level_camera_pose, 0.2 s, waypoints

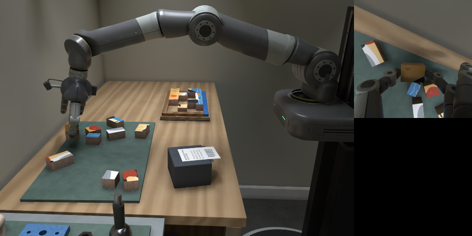R -363 436 1023, -21 98 -2, -30 -4 95, 58, tips 0 -42 176, 30 117 164, 0 39 178, -30 117 163. Base. Camera 527, 0 37 93, 100 0 0
R409609506479598498470496595058t500500500i500500500m500500500r500500500 B500500500

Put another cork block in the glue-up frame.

R417606513479598498473496596043t500503500i500501498m500498499r500499501
